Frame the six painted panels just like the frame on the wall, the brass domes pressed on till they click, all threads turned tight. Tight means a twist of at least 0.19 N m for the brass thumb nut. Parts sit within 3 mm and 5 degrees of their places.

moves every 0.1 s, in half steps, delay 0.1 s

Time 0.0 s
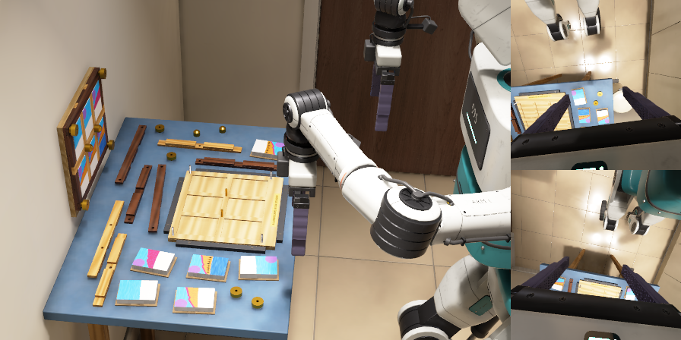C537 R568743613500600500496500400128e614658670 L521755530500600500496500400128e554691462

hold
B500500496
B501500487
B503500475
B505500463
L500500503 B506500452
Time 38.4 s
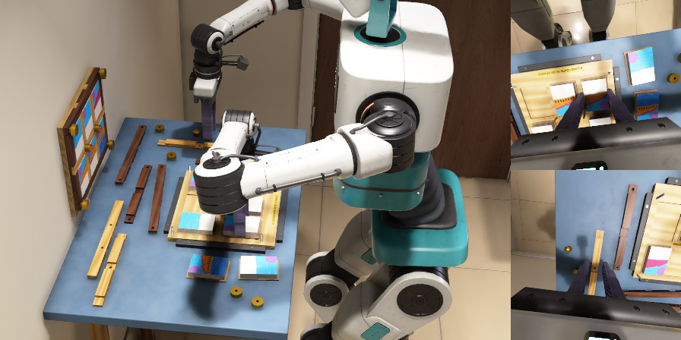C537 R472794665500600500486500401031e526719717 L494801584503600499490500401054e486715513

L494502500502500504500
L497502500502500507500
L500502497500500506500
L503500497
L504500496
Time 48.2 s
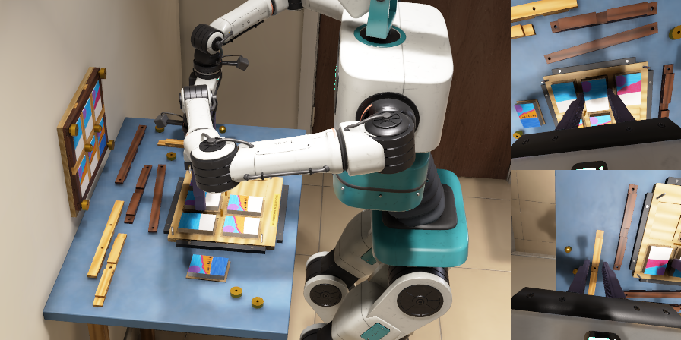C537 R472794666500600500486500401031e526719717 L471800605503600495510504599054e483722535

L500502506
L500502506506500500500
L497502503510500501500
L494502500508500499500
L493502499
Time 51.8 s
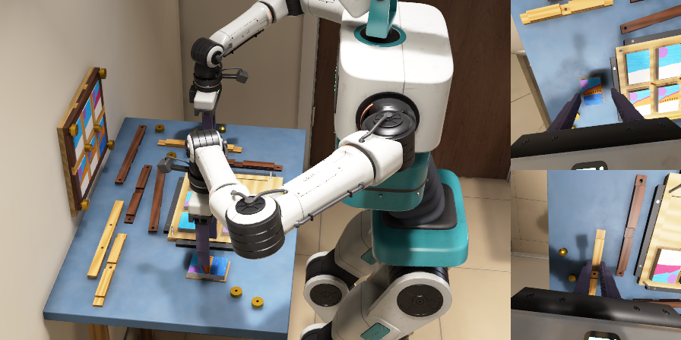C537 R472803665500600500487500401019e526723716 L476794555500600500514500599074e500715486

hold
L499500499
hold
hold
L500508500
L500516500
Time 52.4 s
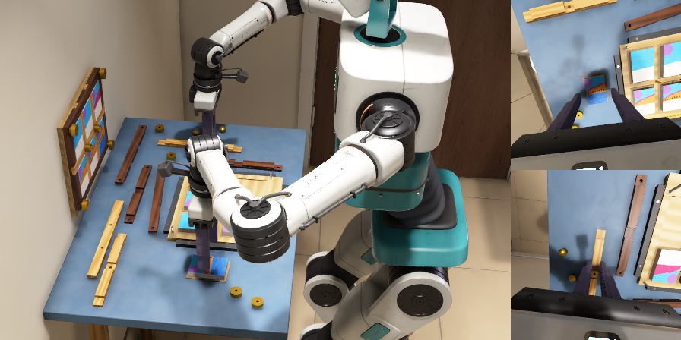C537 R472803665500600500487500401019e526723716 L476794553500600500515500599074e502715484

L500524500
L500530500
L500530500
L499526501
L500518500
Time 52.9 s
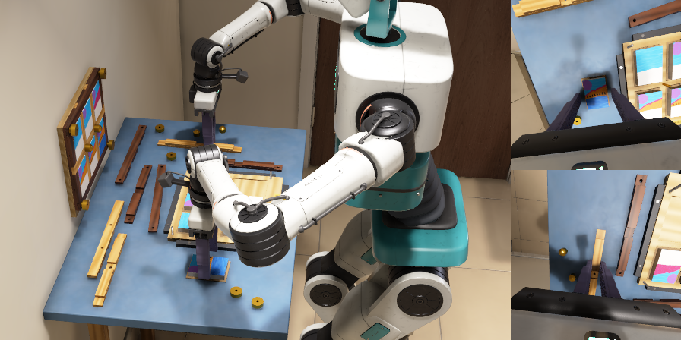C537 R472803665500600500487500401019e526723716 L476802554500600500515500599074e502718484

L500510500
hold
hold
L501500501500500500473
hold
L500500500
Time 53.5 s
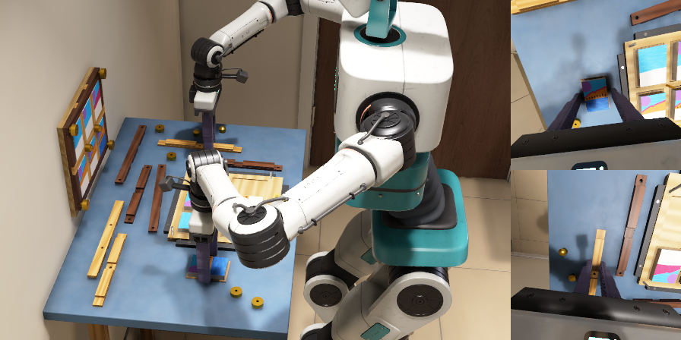C537 R472803665500600500487500401019e526723716 L476804554500600500515500599074e502720485

hold
hold
hold
hold
L500500500500500500490
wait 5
L500490500
L500478500
L500458500
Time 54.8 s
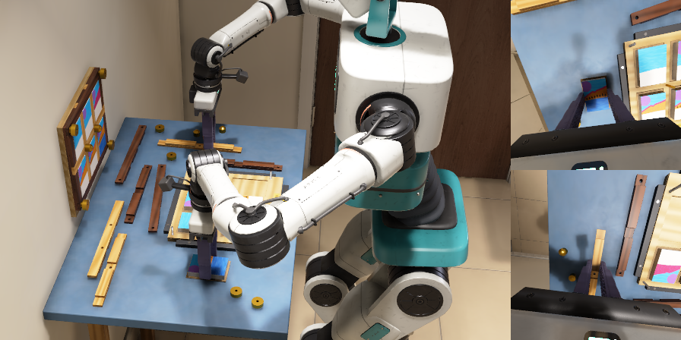C537 R472803665500600500487500401019e526723716 L476803554500600500515500599054e502719485

L500444503
L504450514e491476508
L509468526e483480517
L516484554
L523496579499498499500
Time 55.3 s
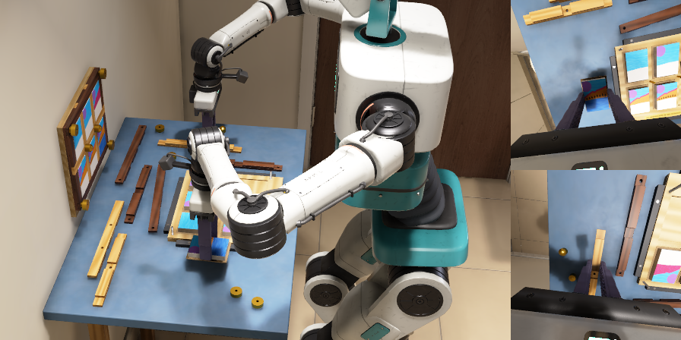C537 R472803665500600500487500401019e526723716 L477791557500600500514500599054e500714486

L528500595
L530500599
L530500602503498500500
L530500602
L530502602501498501500
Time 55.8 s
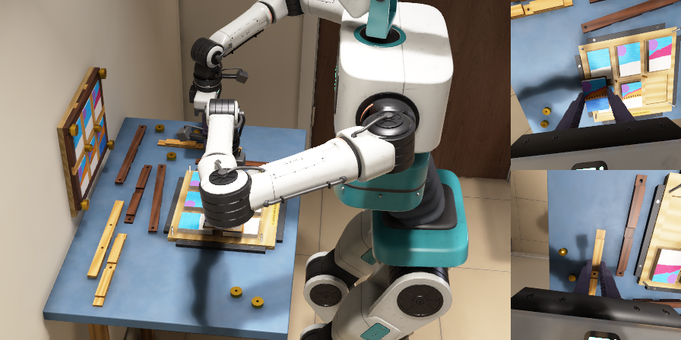C537 R472803665500600500487500401019e526723716 L485791582500600499513501599054e487717508

L532504600
L532506600501498501500e487506603
L530508599e493502598
L527508590503498500500e501508589
L522506575
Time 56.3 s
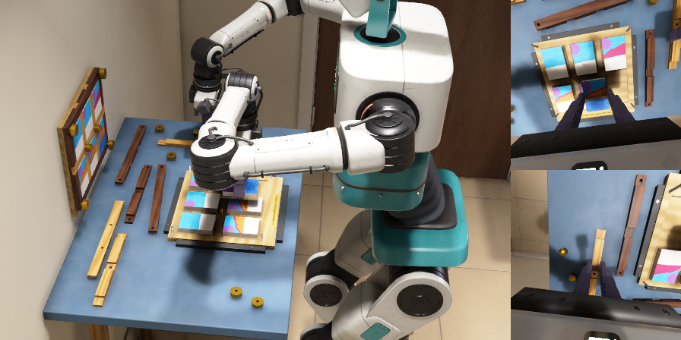C537 R472803665500600500487500401019e526723716 L494792610500600499511501599054e482719536

L514504550
L507502525
L503500508
hold
L500500500
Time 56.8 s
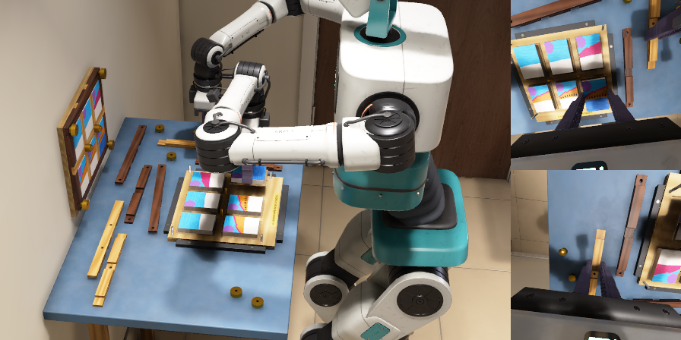C537 R472803665500600500487500401019e526723716 L498793622500600500511500599054e484720548

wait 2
L500506500497500500500
L499512501494500498500
L501518501496500496500
L501524499496500496500
L501524499496500499500
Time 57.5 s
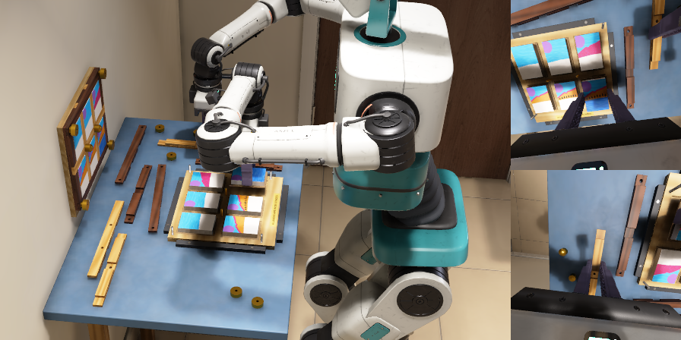C537 R472803665500600500487500401019e526723716 L498796622502600498511502599054e484722550

L501520499496500499500
L501512499
L500508500
L500504506
L501502508
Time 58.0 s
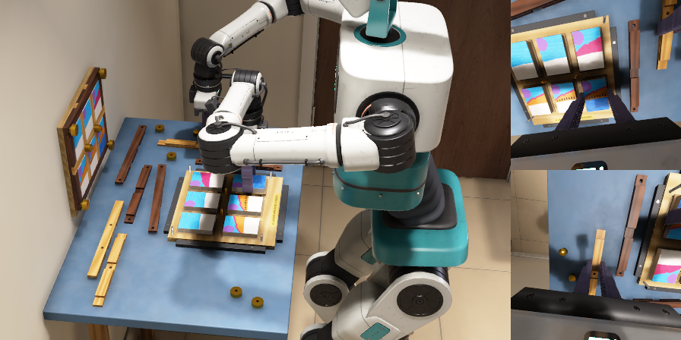C537 R472803665500600500487500401019e526722716 L498800622503600495511505599054e485724552

L500500506506500500500
L499502504511500499500
L495502503510500498500
L492502503506500500500
L493502502502500504500
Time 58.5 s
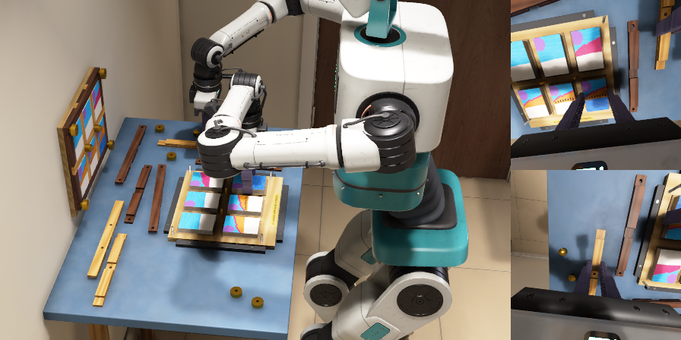C537 R472803665500600500487500401019e526723716 L497801622504600499511501599054e485725549

L496504502502500507500
L500502503
L503502503502500504500
L504502504
hold
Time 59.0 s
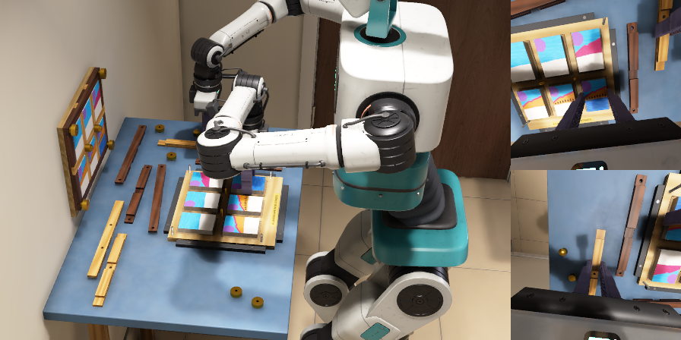C537 R472803665500600500487500401019e526723716 L497801622500600500511500599054e485724549

hold
L500500500500500500500
hold
hold
hold
L500500500500500500511
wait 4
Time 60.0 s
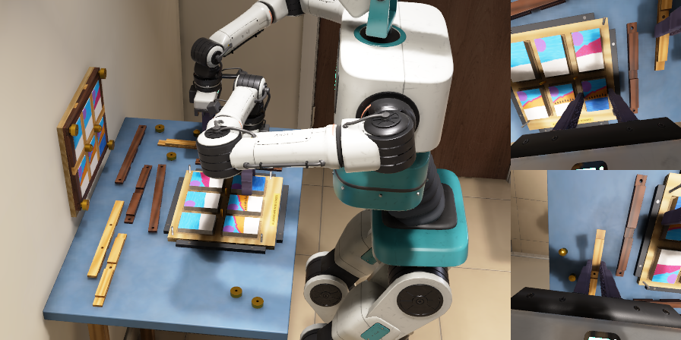C537 R472803665500600500487500401019e526723716 L497801622500600500511500599065e485724549

hold
L501498501
L503492503
R500496500 L503478503
R500490500 L501462501
R500476500 L497454497500498500500
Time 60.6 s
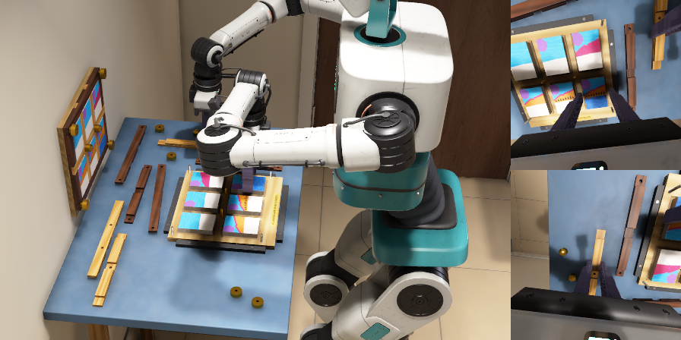C537 R472803665500600500487500401019e526722716 L498798623500600500511500599065e484723549

R500456500 L489462488501492499500
R500446497 L477476472499486499466
R505454488 L457490449499474499500
R512470471 L441498431500464500500
R518486444 L430500419500458500500
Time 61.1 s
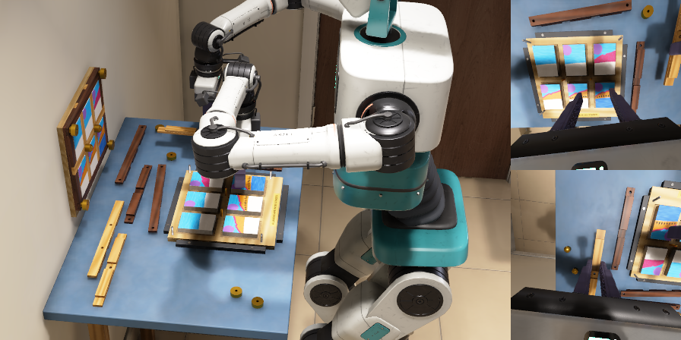C537 R473792664500600500487500401019e526718717 L491791614500600500495500600056e483719542

R527496425500498500500 L425500415500456500500
R531500413 L424500414500456500500
R534502407 L425500413499454501500
R534504404499498499500 L425500413499454501500
R534504404 L425500413500456500500
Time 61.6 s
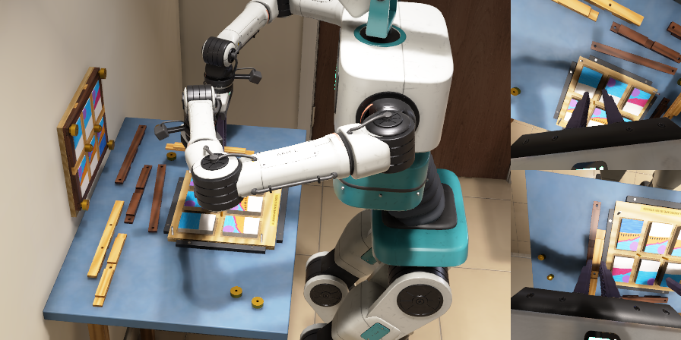C537 R481791641500600500488500401019e517720709 L470791591500600500453500588031e484718519

R534506404 L425502413499456499500
R534508410500498500500 L425502413497454500500
R529508422 L424500414499454501500
R522506439 L424502414499454501500
R513504464 L425504413499454501500
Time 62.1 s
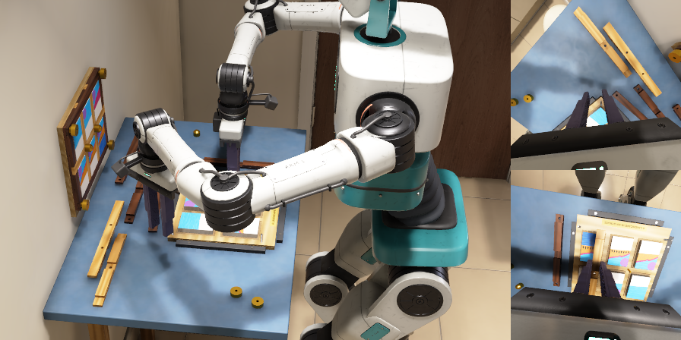C537 R489793617500600501489501401019e505724692 L448791566500600500420500560031e489718505

R507502483 L425508413499456501500
L424512414499456501500
L428512418500458500500
L438510429499462501500
L453508448499472501500
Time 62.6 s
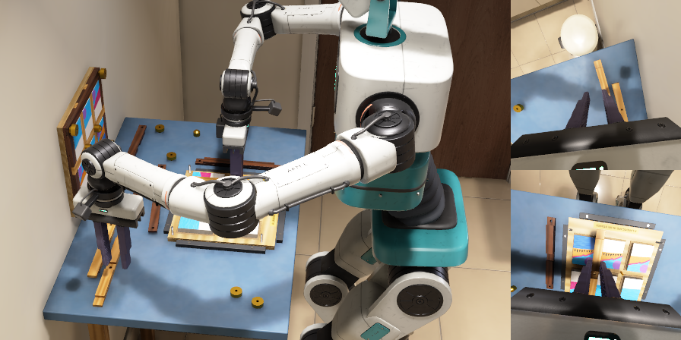C537 R491793613500600500489500401019e503725688 L428793542501600500402501522031e490718502

L470504471500484503500
L485502487500492503500
R499498499
hold
R500500500
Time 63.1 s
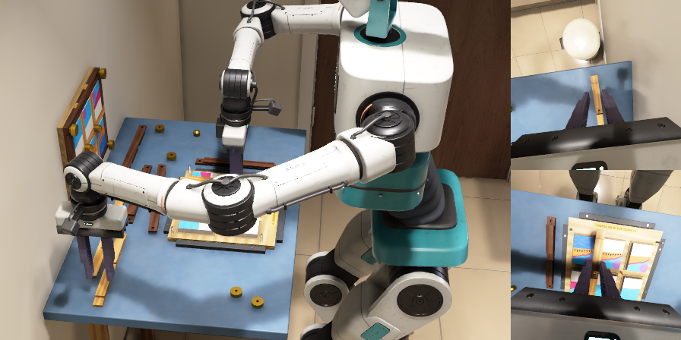C537 R491793613500600500489500401019e503725688 L423794537500600501400500510031e490719504

hold
hold
R501506499 L500506500
R501512499500498500500 L499516499
R501510499 L499526499
R500506500 L500530500
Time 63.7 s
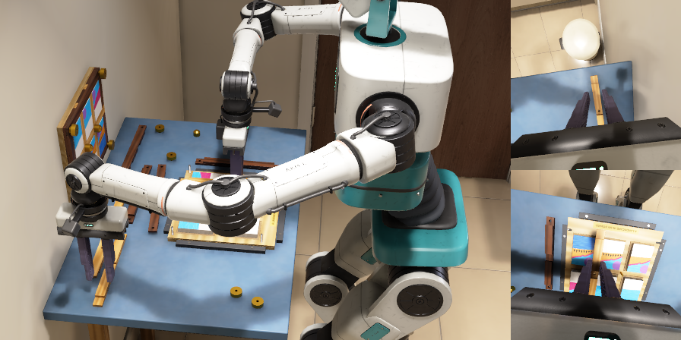C537 R491794613500600500490500401019e504726687 L422796536500600500401500510031e490720504

R500504500 L501530499
R499504499 L499524499
L500516500
R503502500 L500510500500500500478
hold
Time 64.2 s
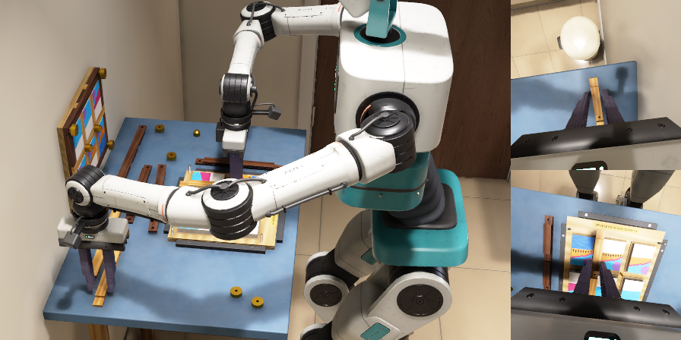C537 R491795613500600500490500400019e504726687 L422803536500600500401500510031e490723505

R500502503
R500504503
R499508501
R499508501
R501508501500502500500
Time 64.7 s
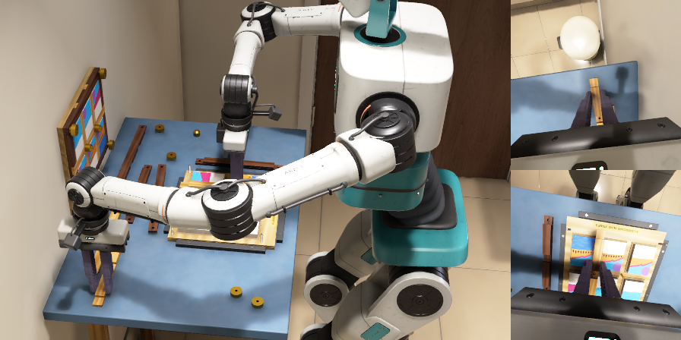C537 R491796613500600500490500400019e504727687 L422803536500600500401500510019e490723505

hold
R499502501
hold
hold
R500502503500498500500
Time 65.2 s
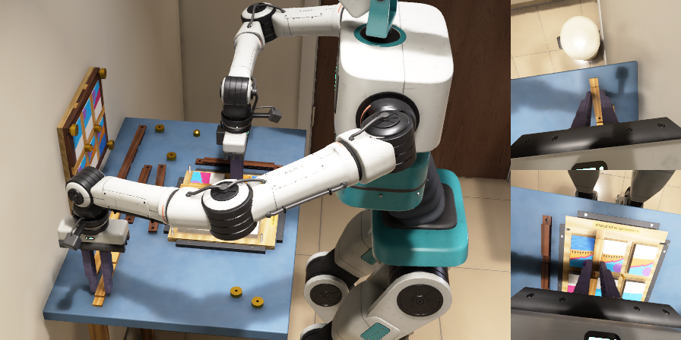C537 R491798613500600499490500401019e504727687 L422803536500600500401500510019e490723505

R500502500
hold
R499502499
R499504499500502500500
R500506500
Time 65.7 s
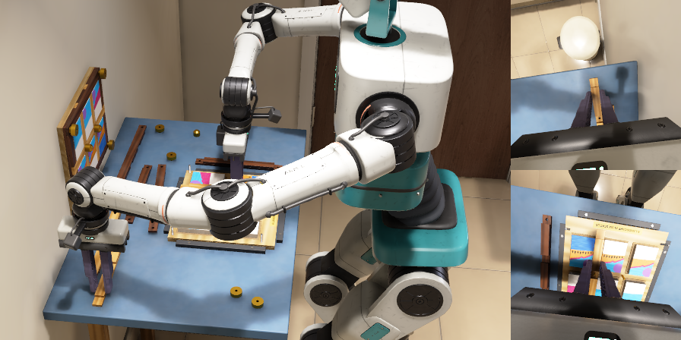C537 R491798613500600500491500400019e504727687 L422803536500600500401500510019e490723505

hold
R500504500
hold
hold
hold
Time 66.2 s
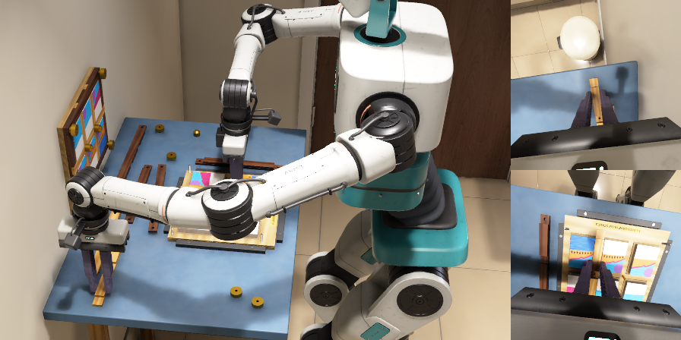C537 R491799613500600499490499401019e504728687 L422803536500600500401500510019e490723505

R501500499501500501510 L500492500
R501500499500500500508 L500482500
L500464500
R500500503500500500500 L501450501499502499500
L506450508499506499500
R500498500 L514462518500514500500
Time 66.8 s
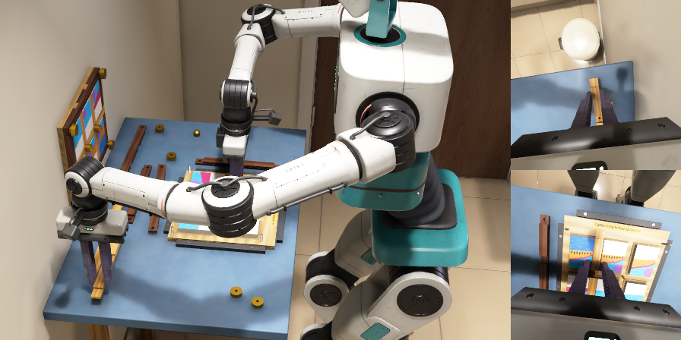C537 R491799613500600500490500401027e504728687 L422796537500600500401500511019e489720504

R500494500 L531480541500532500500
R500486500 L545494564501548499500e501490496
R500472500 L557500580501560499500
R499462501500500500504 L564498591501566499500
R502468513 L567500594501568499500
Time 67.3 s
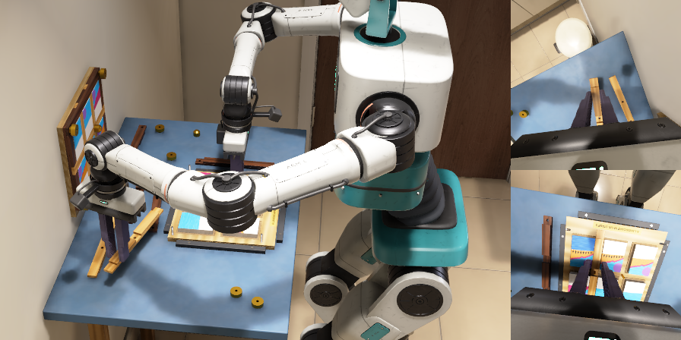C537 R491796613500600500490500401027e504726687 L432791550500600500411500545019e490716502

R507480528 L567500594501570499500
R510492552 L568502595501570499500
R515502577 L567504594500568500500
R518510591500502500500 L567506594500568500500
R520514595 L564508591501568499500
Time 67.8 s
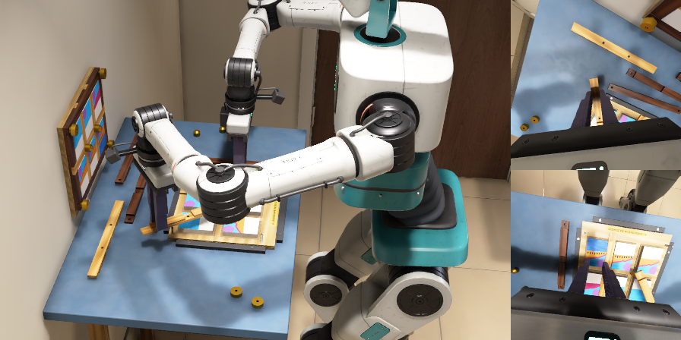C537 R493791624500600500490500401031e509723698 L451791576500600500458500591019e487717510

R518512585 L557508580501560499500
R514510571 L547506565501548499500
R510508546 L530504542501530499500
R504504522 L514502520501514499500
R502502507 L505500507500506500500
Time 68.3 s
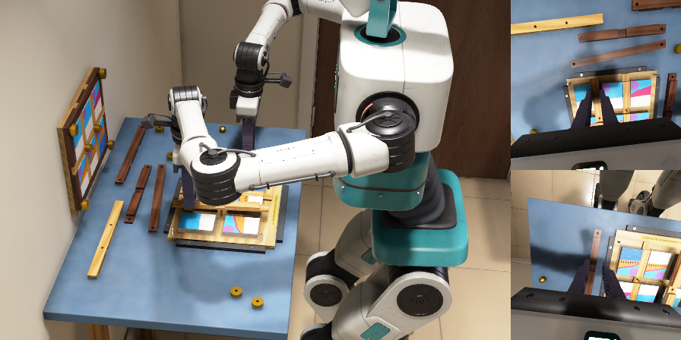C537 R498794645500600499489499401031e525722716 L465793596500600500507500600019e484719523

hold
R500500500500502500500
hold
hold
hold
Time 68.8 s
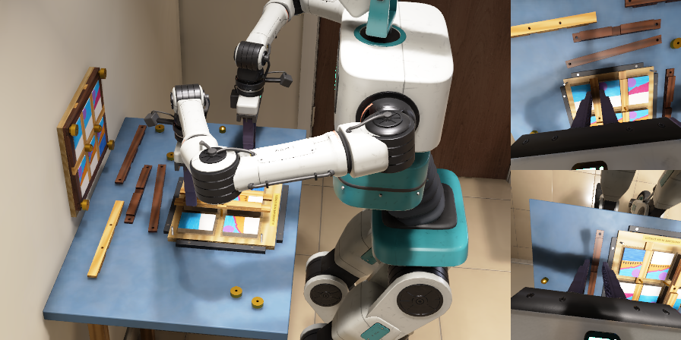C537 R498794646500600500488500401031e526722716 L466793596500600500510500599019e483719524

hold
R500506500 L497506500
R500514500 L494512500
R500524500 L497512500
R500530500e497506495 L499508501
R500530500
R497524500
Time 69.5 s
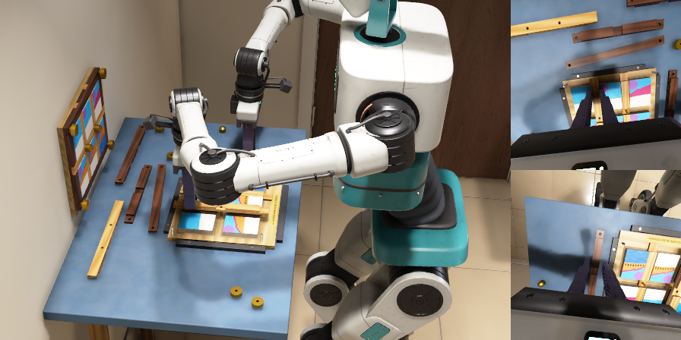C537 R498799646500600500488500401031e525723716 L465795596500600500510500600019e484720525

R500516500 L501500499
R500508500500500500478
R500504500 L500502500
L501502501
L501506501
